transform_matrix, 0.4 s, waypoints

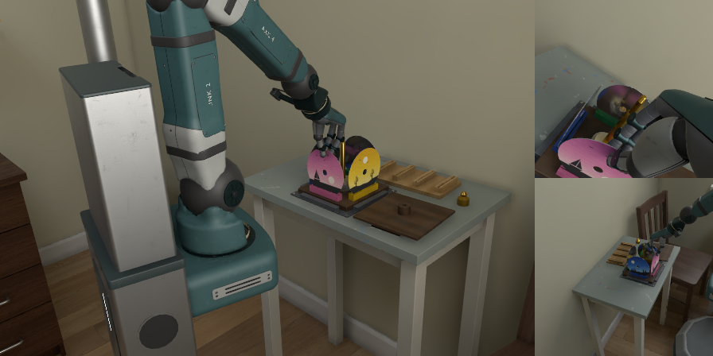R 413 174 135, -2 19 -98, 99 16 1, 0, tips 15 40 124, 23 52 125, 7 53 126. Base. Camera -214 -798 565, 40 83 -39, 89 -46 -6
matrix: -0.157 0.987 -0.016 0.413 0.970 0.157 0.185 0.174 0.185 0.014 -0.983 0.135; gripper: 0.000; thumb: 0.015 0.040 0.124; index: 0.023 0.052 0.125; middle: 0.007 0.053 0.126
base: 0.000 0.000 0.000

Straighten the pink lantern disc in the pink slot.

matrix: -0.146 0.989 0.014 0.413 0.968 0.139 0.208 0.171 0.204 0.044 -0.978 0.134; thumb: 0.016 0.045 0.122; index: 0.023 0.050 0.124; middle: 0.006 0.049 0.124
